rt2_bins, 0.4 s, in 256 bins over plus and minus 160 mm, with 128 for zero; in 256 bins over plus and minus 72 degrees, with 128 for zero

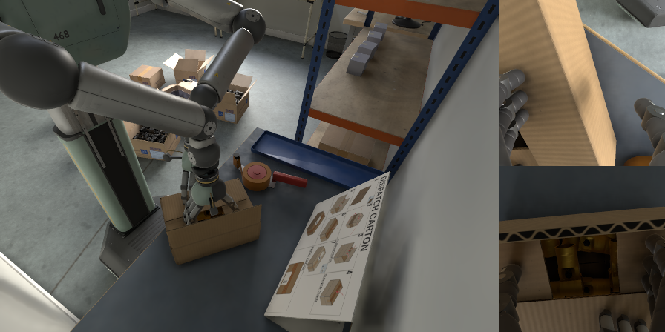R 546 -34 119, 10 -9 -99, -57 -82 2, 126, tips 0 -74 145, 23 71 147, 0 71 147, -23 73 147. L 425 27 102, 14 -23 -96, -52 81 -28, 112, tips 0 65 145, 23 -64 146, 0 -64 146, -23 -65 146. Base. Camera 860 -330 776, -38 58 -72, 82 58 4

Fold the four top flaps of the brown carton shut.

0 132 130 192 129 127 116 57 128 137 128 128 117 128 128 117 128 128 116 128 128 128 128 128 128 128 38 128 128 128 128 128 128 128 128 128 128 129 128 128 128 128
